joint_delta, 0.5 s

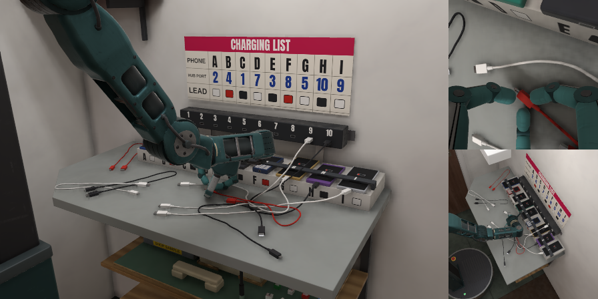R joints 13 26 55 69 -94 79, 519 80 10, 4 50 -87, -8 -86 -50, 22, tips 0 -20 136, 16 9 136, -17 10 136. Torso joints 756. Base. Camera -311 -579 491, 76 56 -33, 58 -81 -3

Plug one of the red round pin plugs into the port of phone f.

R500507473498509480487t500508500i494497500m506496500
